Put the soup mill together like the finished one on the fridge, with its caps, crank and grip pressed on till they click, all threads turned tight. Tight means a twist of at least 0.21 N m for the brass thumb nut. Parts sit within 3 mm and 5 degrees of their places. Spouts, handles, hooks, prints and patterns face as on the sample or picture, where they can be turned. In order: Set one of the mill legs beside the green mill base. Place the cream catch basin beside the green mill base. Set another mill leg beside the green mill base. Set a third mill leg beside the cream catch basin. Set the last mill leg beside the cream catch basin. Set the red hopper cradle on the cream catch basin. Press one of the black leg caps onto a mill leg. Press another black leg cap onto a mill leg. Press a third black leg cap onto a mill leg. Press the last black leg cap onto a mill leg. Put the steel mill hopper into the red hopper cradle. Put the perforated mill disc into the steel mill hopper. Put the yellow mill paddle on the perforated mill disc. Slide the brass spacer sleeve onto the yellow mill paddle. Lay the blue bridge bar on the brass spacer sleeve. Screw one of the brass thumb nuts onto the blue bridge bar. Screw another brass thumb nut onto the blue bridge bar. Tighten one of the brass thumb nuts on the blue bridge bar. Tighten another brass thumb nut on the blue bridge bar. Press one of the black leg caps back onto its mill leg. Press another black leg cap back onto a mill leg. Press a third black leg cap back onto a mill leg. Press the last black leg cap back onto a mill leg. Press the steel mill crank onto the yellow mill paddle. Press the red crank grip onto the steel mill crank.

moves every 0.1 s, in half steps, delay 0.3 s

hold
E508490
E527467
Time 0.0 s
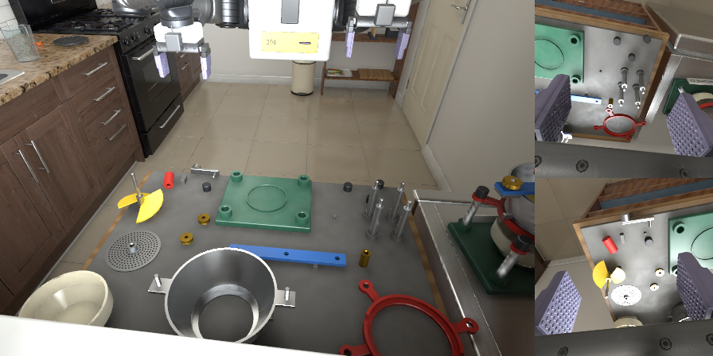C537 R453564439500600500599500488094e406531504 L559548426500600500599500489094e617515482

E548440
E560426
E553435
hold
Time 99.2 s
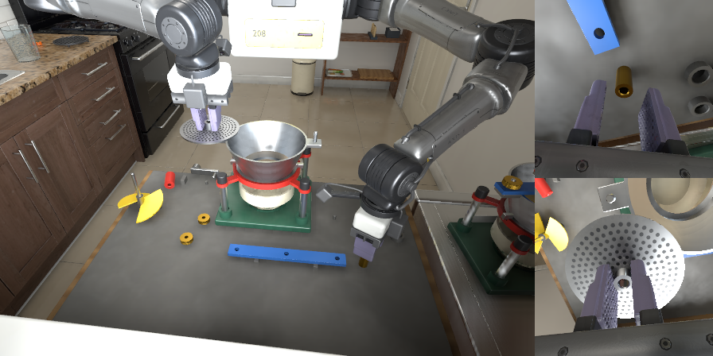C537 R481567386502599517599500488017e408511416 L552618352500600500560500580034e612541398

R567558537
R547582525
R526592513
R511590505
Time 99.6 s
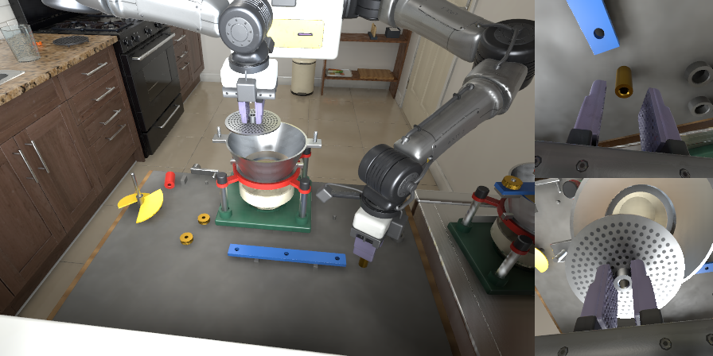C537 R499573395502599517599500488017e420513409 L552618351500600500560500580034e612541398

R502572502e509536495
R500546500
R500520498
hold
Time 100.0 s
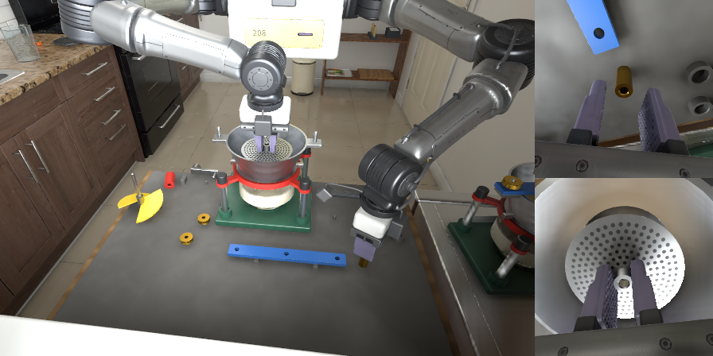C537 R503592398502598517599500488017e425524407 L552618351500600500560500580034e612541398

hold
hold
R500506500
R498516500
R498520502
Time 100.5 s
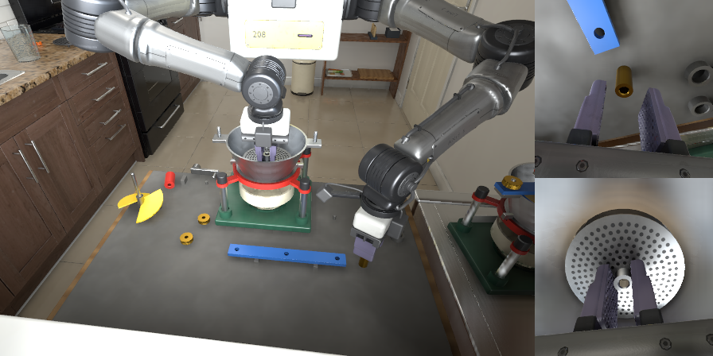C537 R503595397502599517599500488017e425525406 L552618351500600500560500580034e612541398

R500520502502500500500
R500518500
R500518500
R500518500
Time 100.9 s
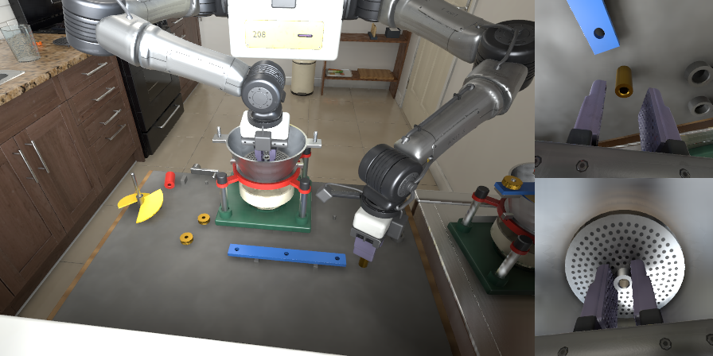C537 R502598398502598517599500488017e425528406 L552618351500600500560500580034e612541398

R500516500
hold
hold
R500502500500500500513
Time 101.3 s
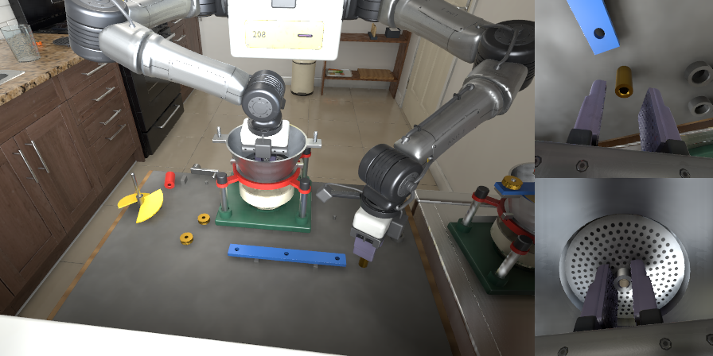C537 R502602398502598518599500488017e426531406 L552618351500600500560500580034e612541398

hold
hold
hold
hold
hold
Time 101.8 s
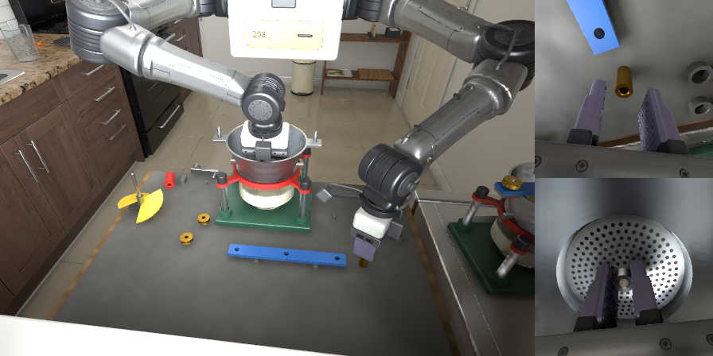C537 R502603398502598518599500488024e426531406 L552618351500600500560500580034e612541398

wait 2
R500484496
R499466494500500502496
R497438494498506502500
R498414496496514502500
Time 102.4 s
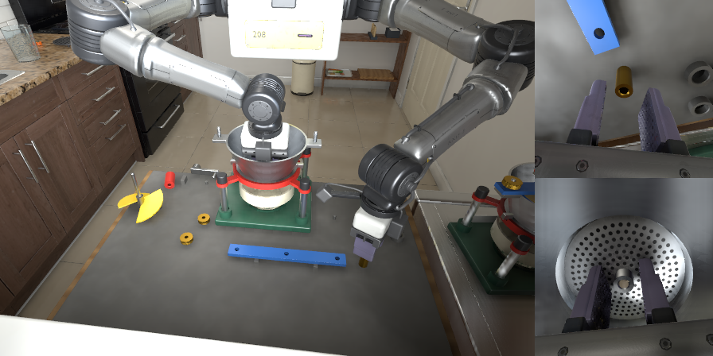C537 R502603398502598518599500488030e426530406 L552618351500600500560500580034e612541398

R488398497496520502500e475430513
R472400499496524502500
R445416498494526503500
R421438497494528503500
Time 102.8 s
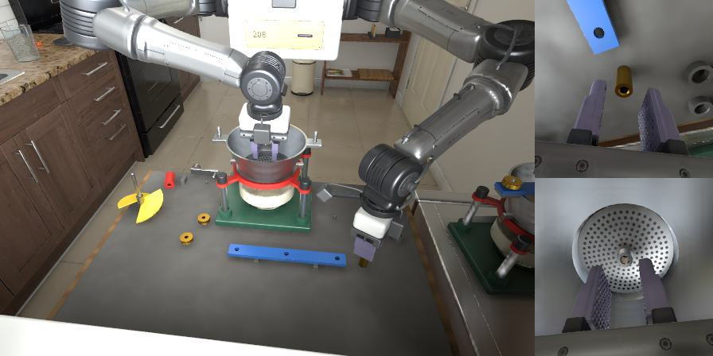C537 R502587396502599516598501481028e423519408 L552618351500600500560500580034e612541398

R403470495494526503500
R395496494496524502500e412492556
R393512494496520504500e418500557
R393518494496520504500e420510561 L500500500
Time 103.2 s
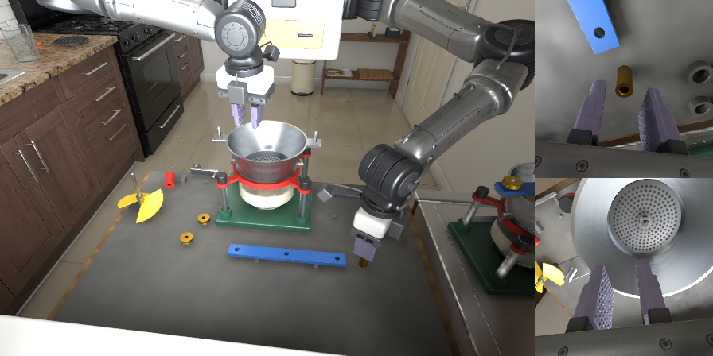C537 R488571396503599511592501462026e407510417 L552618351500600500560500580034e612541398

R393522496496520502500e427514565
R393522496496518502500
R393520494494518503500
R395524494494520503500
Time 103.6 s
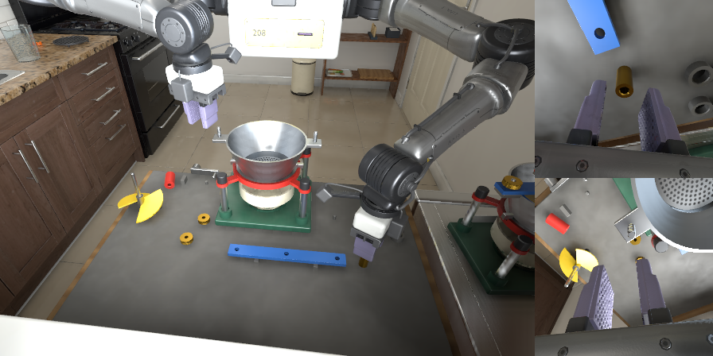C537 R464573394503600507585502447026e390512430 L552618351500600500560500580034e612541398

R401540495496522504500
R411556496496522504500e463524550
R433574495494522503500e477526533
R453584497494522503500
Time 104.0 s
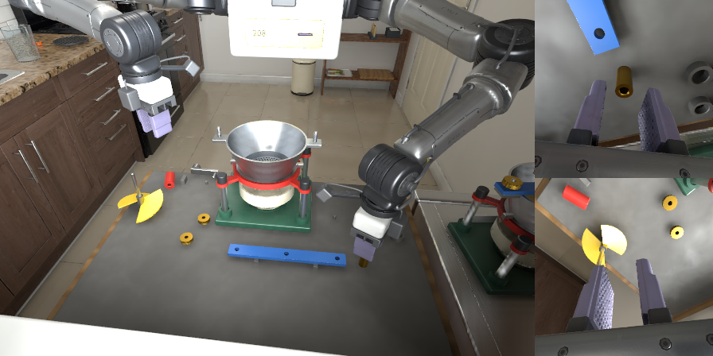C537 R441579393502600503576501435026e378517445 L552618351500600500560500580034e612541398

R478570498496516502500
R492546499498510502500
R498522498
hold
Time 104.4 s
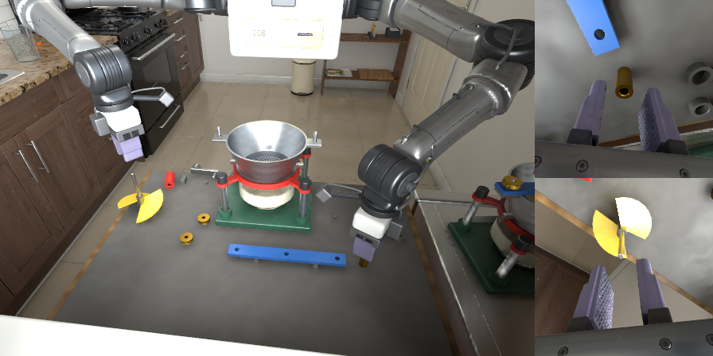C537 R427595393500600500565500424026e374523449 L552618352500600500560500580034e612541398

R500500500498500500500
hold
hold
R500514500502500500500
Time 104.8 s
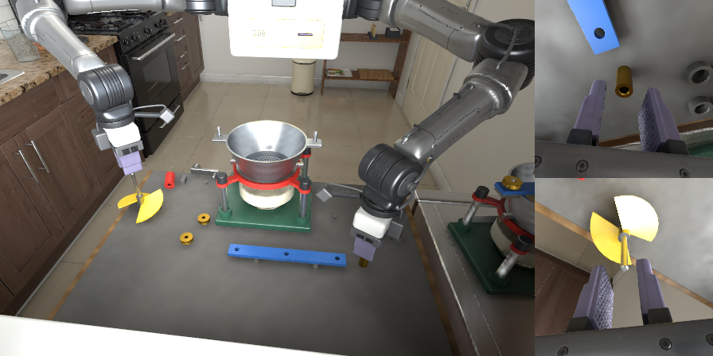C537 R427599392499600499562500422026e375525449 L552618351500600500560500580034e612541398

R502530500
R502546500502502500500
R500552500
R500544500
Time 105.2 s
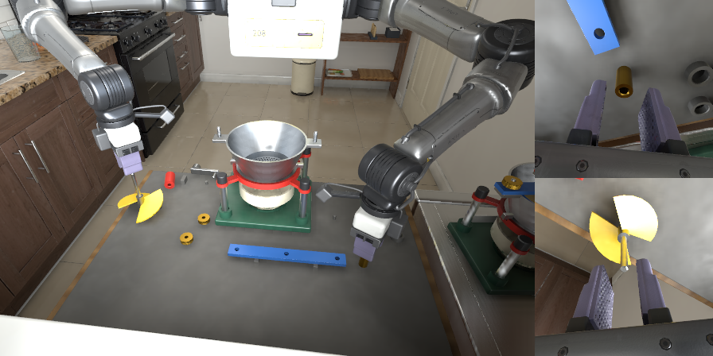C537 R427601392499600499562500422026e375526448 L552618351500600500560500580034e612541398

R500530500
R500514500
R500504500
hold
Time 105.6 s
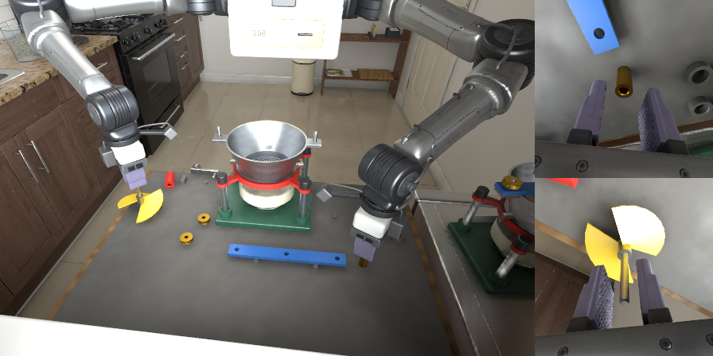C537 R427611392499600500561501421026e376530446 L552618352500600500560500580034e612541398

R500498500500500500474
hold
R500500500
hold
hold
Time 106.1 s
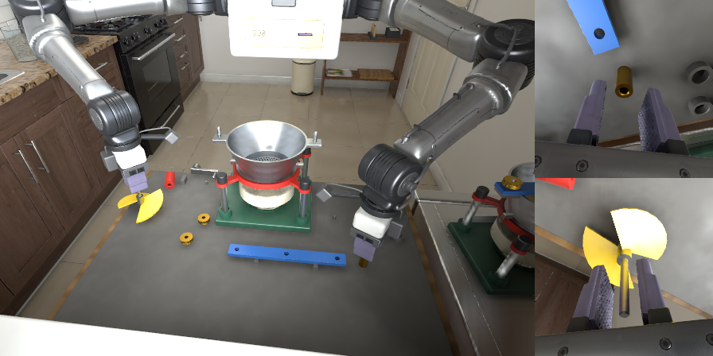C537 R427612393499600500561501421026e377530446 L552618351500600500560500580034e612541398

hold
hold
hold
hold
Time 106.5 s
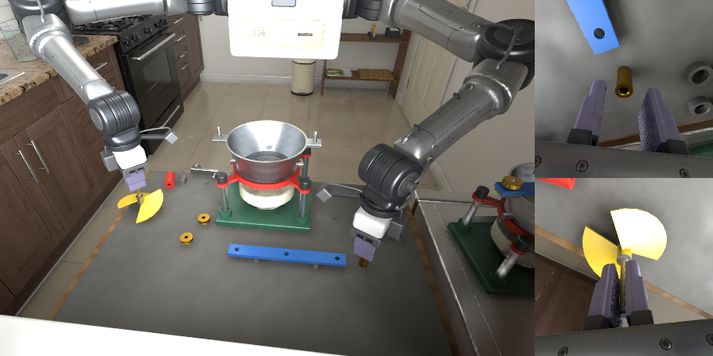C537 R427612392499600500561501421007e377531446 L552618351500600500560500580034e612541398

hold
R500484500
R500464500500498500500e495478507
R500436498500488500500e491466511
R500412498500478500500e490460517 Le500498500
R502398500500470500500e488456521
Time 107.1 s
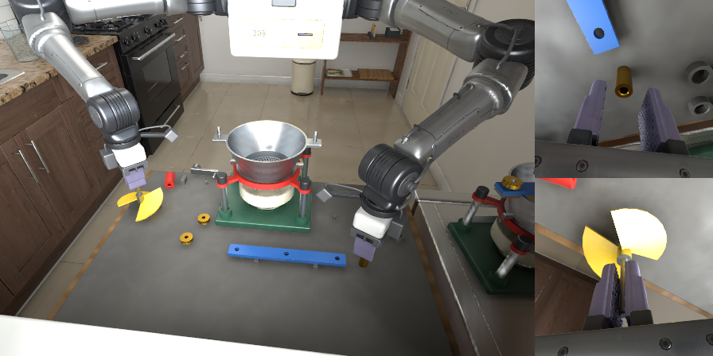C537 R427609393499600500562500422007e376528446 L552618352500600500560500580034e612540398

R506392501500468500500e496458515
R520394502500466500500e501458506
R538400502502464500500e507460493
R559412502502464500500e519458476
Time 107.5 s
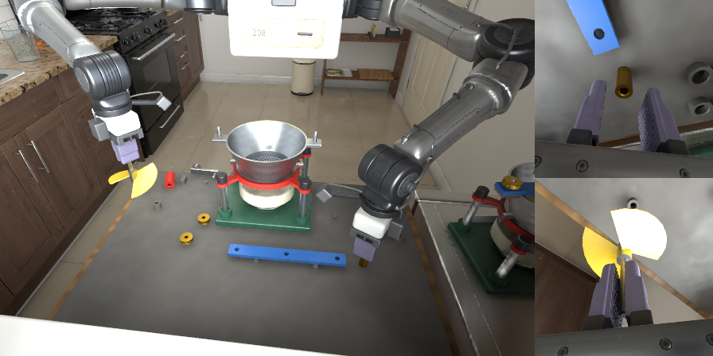C537 R428587392499600499577500436007e374519450 L552618352500600500560500580034e612540398

R575426504500462500500e530460462
R587442506500464500500e539464451
R597454507500466500500e548468442
R603466507500468500500e557470437
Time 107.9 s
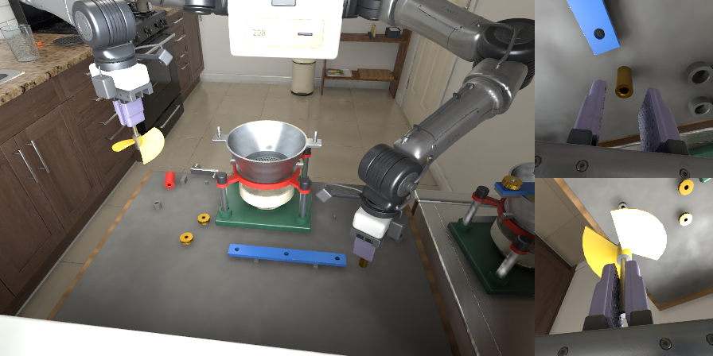C537 R440568393500600500591500460007e378510446 L552618351500600500560500580034e612540398

R607470506500470500500e563470437
R608472508500470498500e570474438
R606474508502468498500e574476441
R605476506502468500500
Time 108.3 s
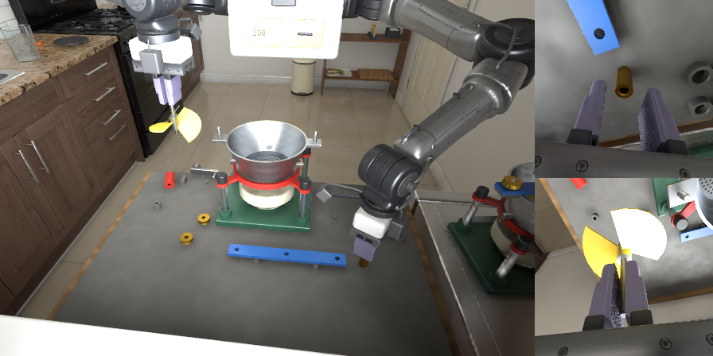C537 R462559395499600499599501483007e390503432 L552618351500600500560500580034e612540397

R603484507500468500500
R597502507500464498500
R585522505500462498500
R565548505500462500500e556520464
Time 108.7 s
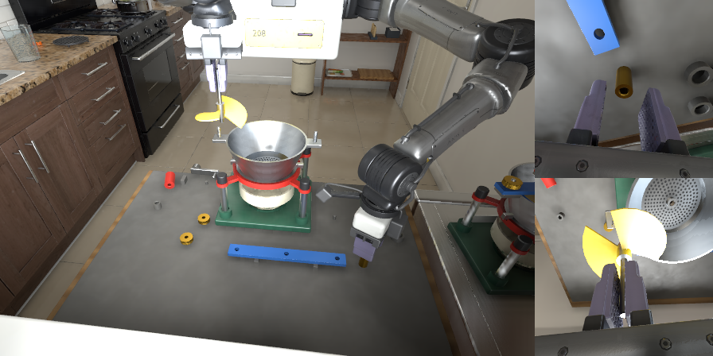C537 R485554396499600500600501508007e408499420 L552618351500600500560500580034e612540397

R547570503500464500500
R528590501500466500500
R514596500500468498500
R504574502500478498500
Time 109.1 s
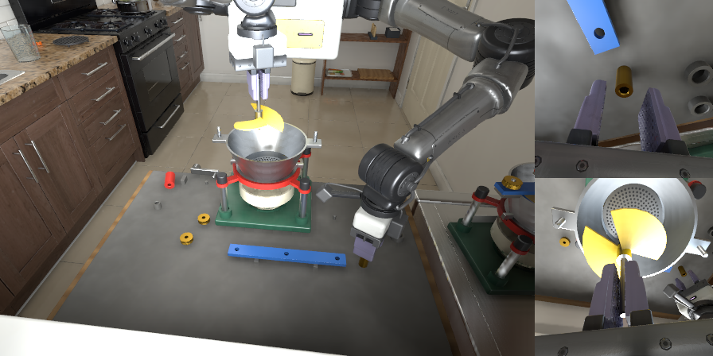C537 R500564397499600500593500536007e421504411 L552618351500600500560500580034e612540397

R498546500500486500500
R498522500
hold
R500500500
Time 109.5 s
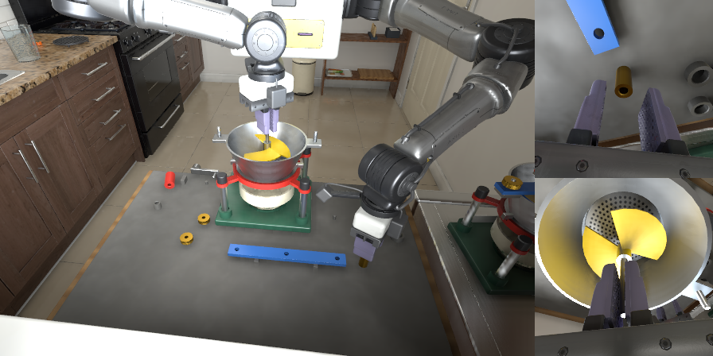C537 R502580398500600500585500552007e423515408 L552618352500600500560500580034e612540398

hold
L500502500
R500506498 L500508500
R500514498 L500518500
R500516500 L500528500
R500516502 L500532500502498500500
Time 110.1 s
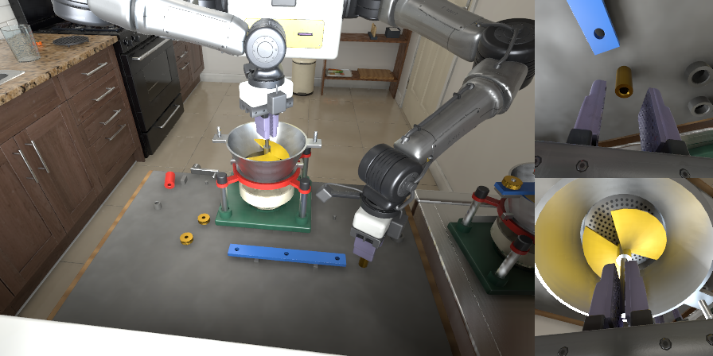C537 R502581398500600500585500553007e424515408 L552618351500600500560500580034e612541398

R500516500498498500500 L500526500
R500514500e502498500 L498518500
R500508500500500500500e502498500 L500510500e496502498
hold
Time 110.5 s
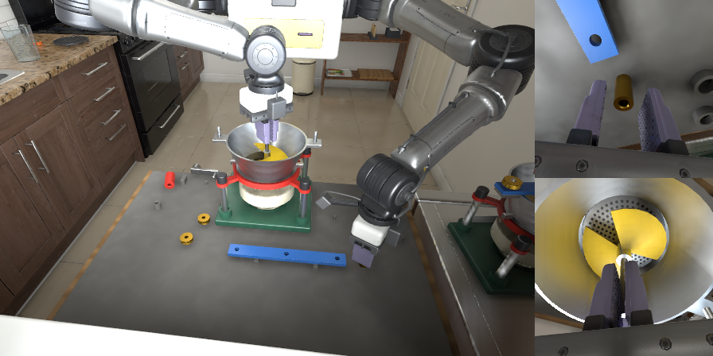C537 R502585398500600500585500553007e424518407 L552624352500600501559499581034e610544397

hold
hold
L500500500
hold
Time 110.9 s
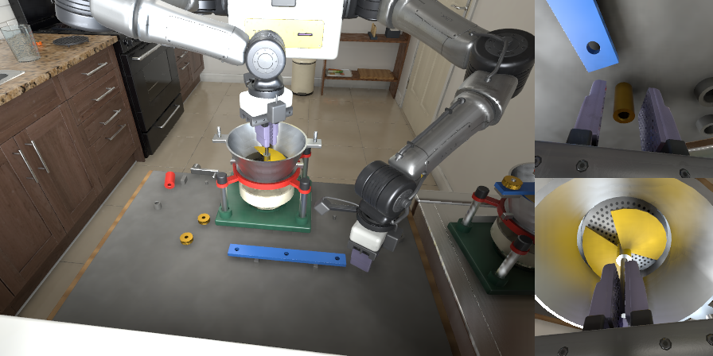C537 R502586397500600500585500553007e424517407 L552626351500600501559499581034e609545397

R500502500500500500513 L500500500500500500466
hold
hold
hold
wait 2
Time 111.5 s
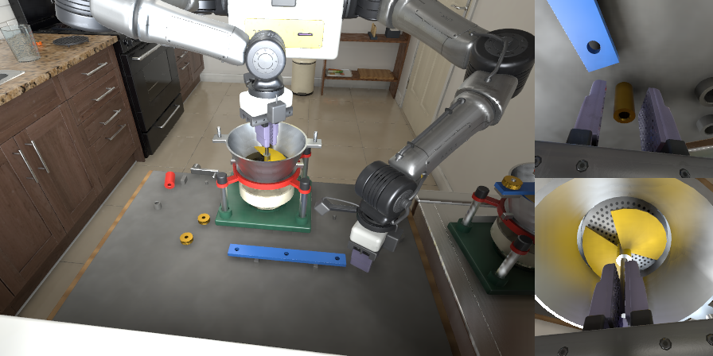C537 R502586397500600500585500553012e424517407 L552626351500600501559499581034e609545397

hold
hold
hold
hold
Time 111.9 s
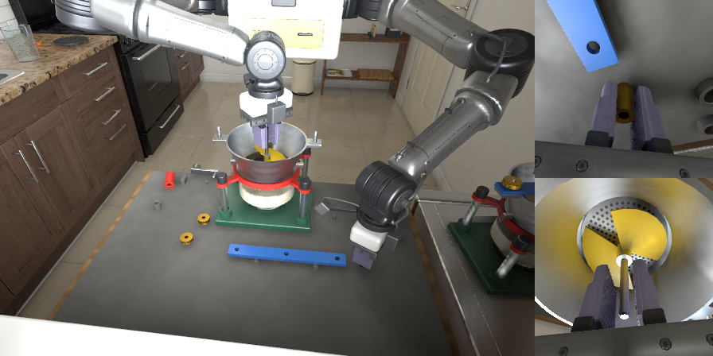C537 R502586397500600500585500553020e424517407 L552626352500600501559499581016e609545397

Le502510504
Le507522509
Le510532513
Le508538513
Le508538515
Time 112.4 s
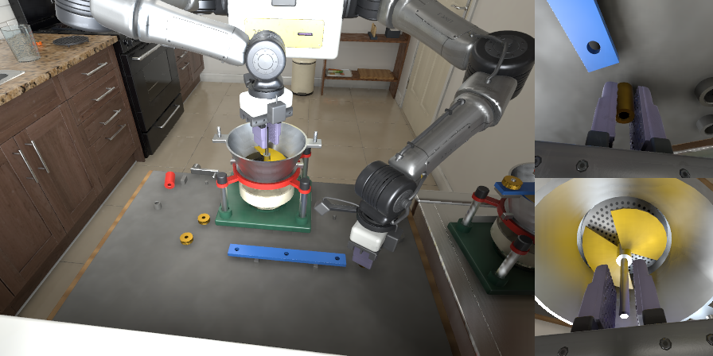C537 R502586397500600500585500553020e424517407 L552626351500600501559499581016e610547398

hold
hold
hold
R500488500 L500484500
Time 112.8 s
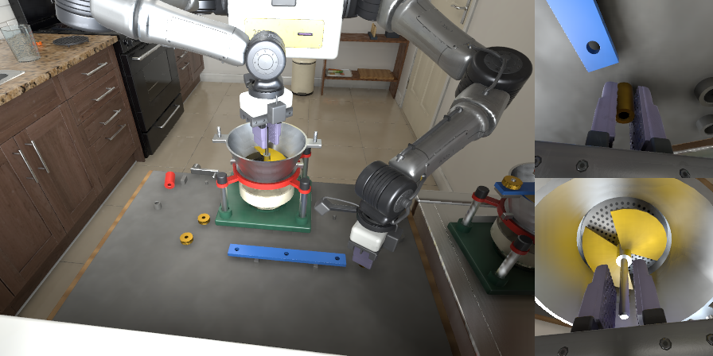C537 R502586397500600500585500553020e424517407 L552626352500600501559499581016e611554401

R500470500 L500464500500502500500
R500444500500504500500 L498434500498512500500
R496428498500510500500 L492410505500524500500
R482434498500520500500 L482398516500532500500
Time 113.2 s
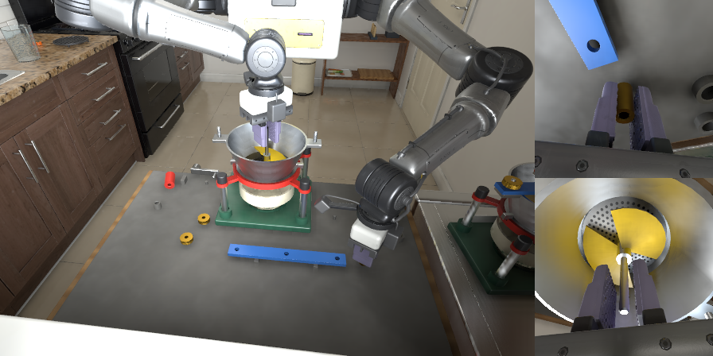C537 R502583398500600500585500553020e424516408 L552623352500600501560499580016e612552401

R466452498500530500500 L471398527500536500500
R445476498500534500500 L458406539502536500500
R429492498500536500500e439490533 L447414548502536500500
R419502497502536500500e432494540 L436428555500534500500
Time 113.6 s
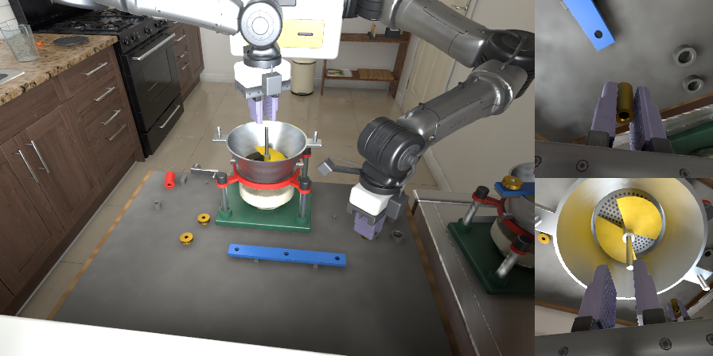C537 R498570397500600500592500540020e419508411 L548602355500600500576500565016e616543400

R417504495502536500500 L430440562500532500500
R417506495500536500500 L427446567502532500500e462472480
R417504495500536502500 L425446567502532500500e455470479
R417504495500534502500 L427450567500532500500e445470478
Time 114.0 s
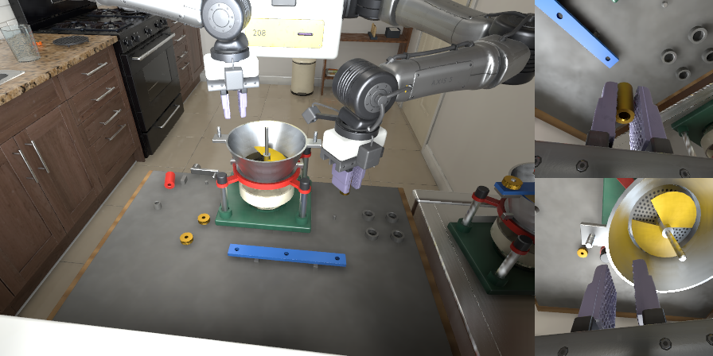C537 R482569396500600500599500514020e405507419 L535585367500600500590500543016e611536397

R417504497500534500500 L427450567500532500500
R417504497500536500500 L427448569502530500500
R417504495500536500500 L427452567502530500500
R419506495500536500500 L430466562500532500500
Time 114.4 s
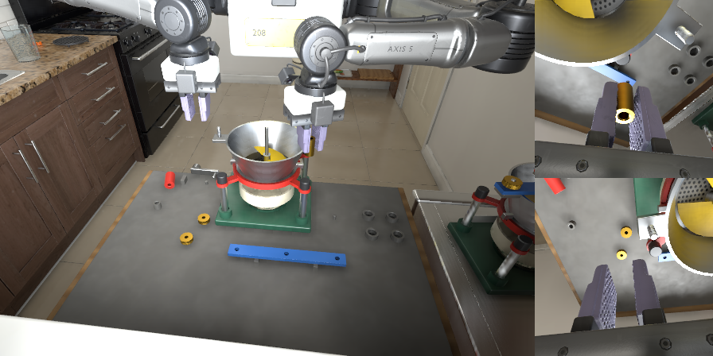C537 R463570396500600500599500487020e391509430 L519574382500600499598500520016e600529392

R423510497500536502500e459506551 L440482553500532502500
R437522497500534502500 L464506534500526502500
R457534497500530500500 L485524514500516500500
R480536498500524500500 L498520502500508500500
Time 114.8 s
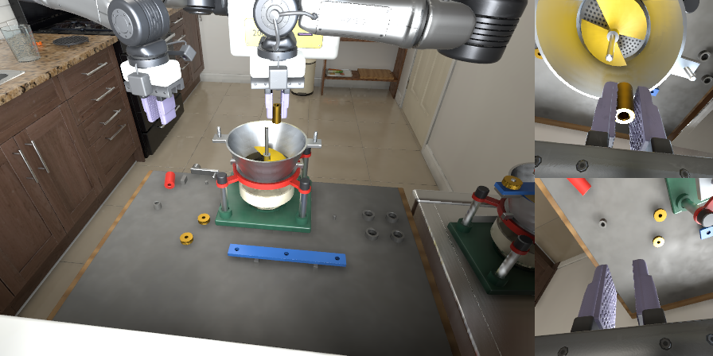C537 R445571395500600500592500460020e380511442 L504566395500600500600500496016e585525389

R492526499500516500500 L500506500
R498514500
hold
hold
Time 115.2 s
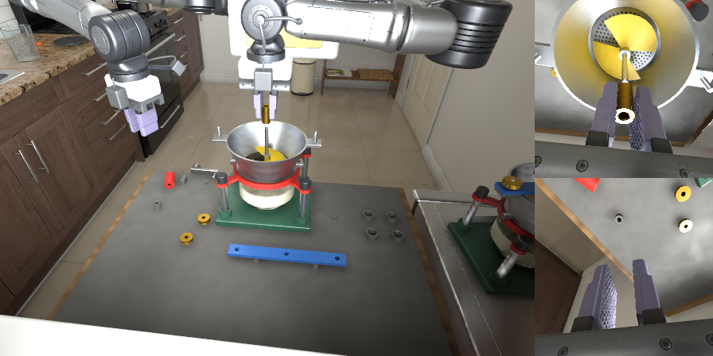C537 R439578394500600500583500444020e378515445 L502569397500600500599500488016e584528389

hold
L502510500502500500500
L502518500
L502518500
L500518500
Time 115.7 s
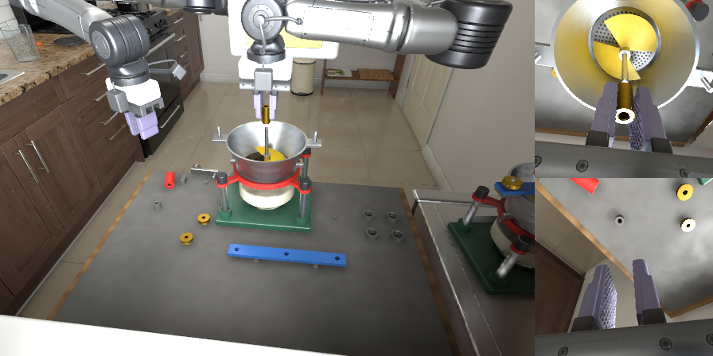C537 R439579394500600500582500443020e378515445 L502570397500600500599500488016e584528389

L500526500
L500536500
L500544500
L500548500
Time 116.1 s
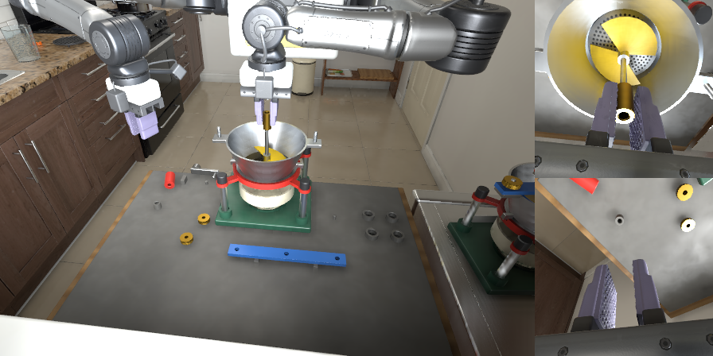C537 R439579394500600500583500444020e378515445 L503574397500600500599500488016e584531389

L500544500
L500538502
L500528500
L500518500e498502500
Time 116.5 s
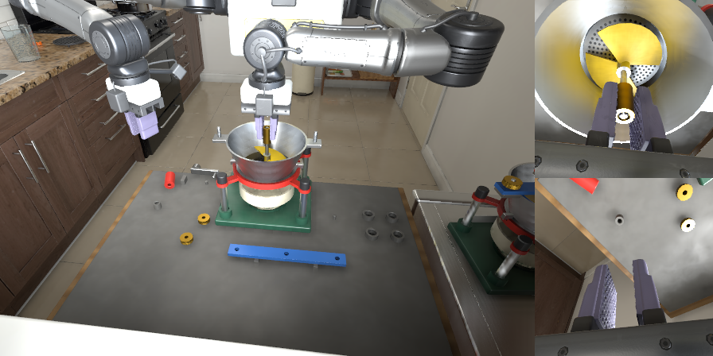C537 R439579394500600500583500444020e378515445 L503584397500600501599500488016e584537389

L500508500
hold
L500502500
hold
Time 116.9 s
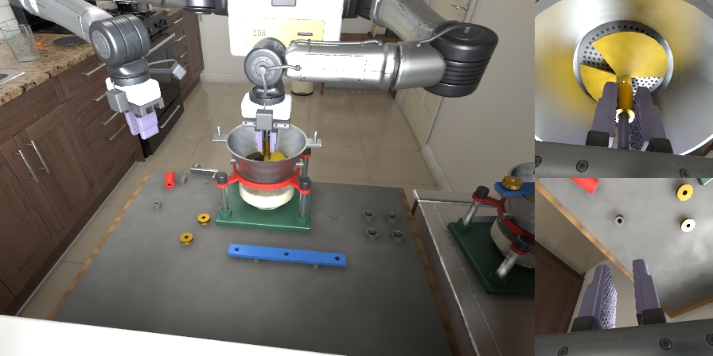C537 R439579394500600500583500444020e378515445 L503589397500600501599500488016e584539389

L500502500500500500514
hold
hold
hold
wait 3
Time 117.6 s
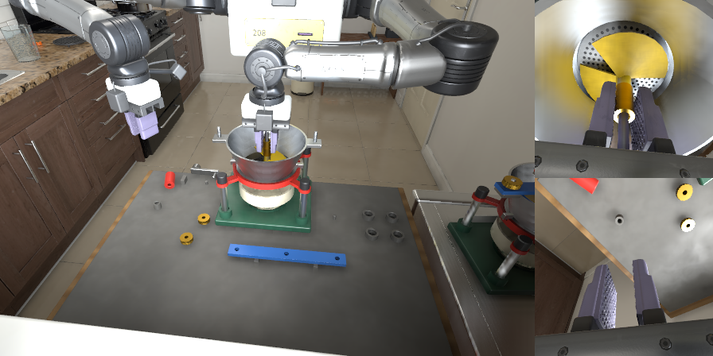C537 R439579394500600500583500444020e378515445 L503590397500600501599500488027e584539389

hold
L500486500
L500468500500500500514
L500442498500510500500
L502426496500522500500
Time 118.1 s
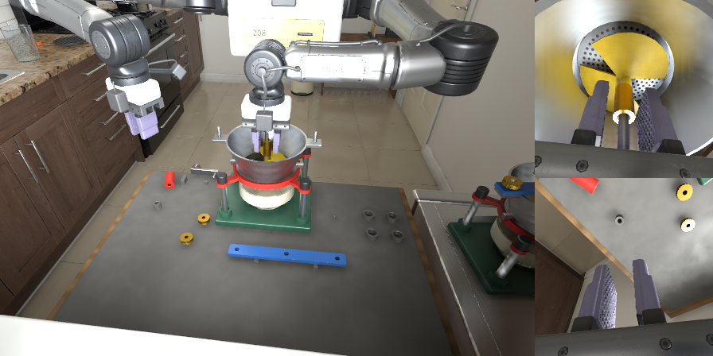C537 R439579395500600500583500444020e378515445 L503589397500600501599500488030e584538389

L503424488500532500500
L504432479500536500500
L506446467500536500500
L511460456500536500500
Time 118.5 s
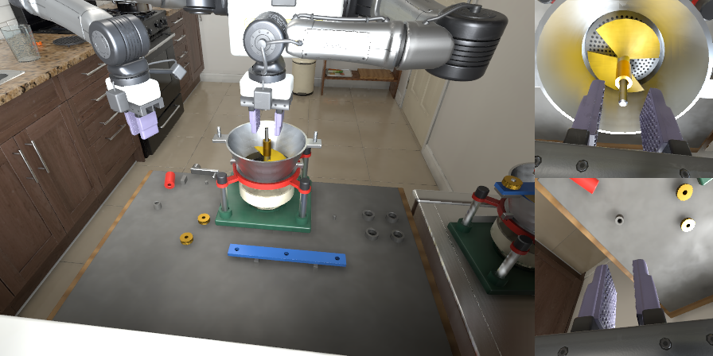C537 R439579394500600500583500444020e378515445 L503574396500600500596500474044e584530389

L514478446500538500500
L515492436500538500500
L518508426500536500500
L521522419500536500500
